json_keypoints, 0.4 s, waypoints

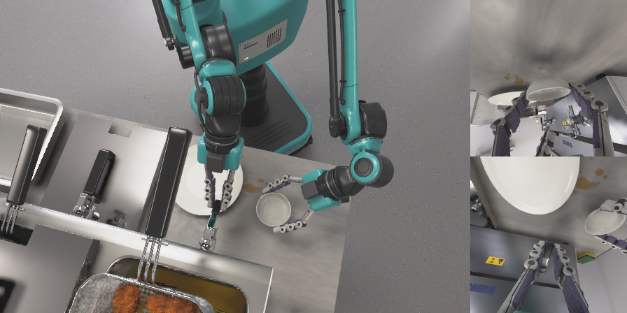R 517 -380 151, 41 -38 -83, 70 72 2, 17. L 586 -272 62, -22 -71 -67, 95 -30 0, 83. Camera 703 -396 911, -31 12 -94, 51 86 -6
{"right": {"points": [467.0, -334.3, 249.8, 504.0, -393.4, 150.4, 529.5, -366.9, 151.0]}, "left": {"points": [612.6, -187.1, 143.0, 635.0, -287.2, 62.1, 536.7, -256.5, 62.5]}}

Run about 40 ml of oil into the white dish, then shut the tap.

{"right": {"points": [472.1, -339.7, 282.2, 504.9, -392.8, 178.5, 526.3, -370.3, 178.4]}, "left": {"points": [618.1, -281.9, 129.9, 634.5, -381.3, 49.7, 545.7, -352.4, 50.1]}}
